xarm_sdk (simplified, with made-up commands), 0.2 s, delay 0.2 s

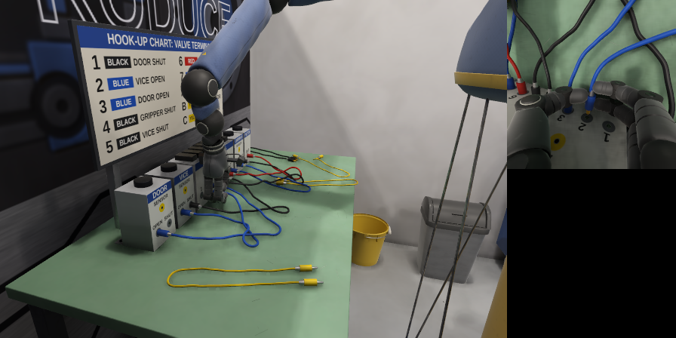R 745 -309 881, -6 -33 -94, 25 91 -34, 6, tips 0 -17 159, 15 11 159, -15 14 160. Base. Camera 673 596 1287, -3 -94 -33, -100 3 0
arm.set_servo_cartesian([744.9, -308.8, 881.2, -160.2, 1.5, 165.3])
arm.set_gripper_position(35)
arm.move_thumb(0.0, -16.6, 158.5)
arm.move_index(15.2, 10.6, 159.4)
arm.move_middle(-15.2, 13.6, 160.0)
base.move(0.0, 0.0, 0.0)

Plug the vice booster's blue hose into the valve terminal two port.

arm.set_servo_cartesian([749.8, -310.4, 884.6, -159.8, 1.6, 165.8])
arm.set_gripper_position(0)
arm.move_thumb(0.0, -0.1, 148.8)
arm.move_index(15.2, -2.3, 152.3)
arm.move_middle(-15.2, -0.4, 152.8)
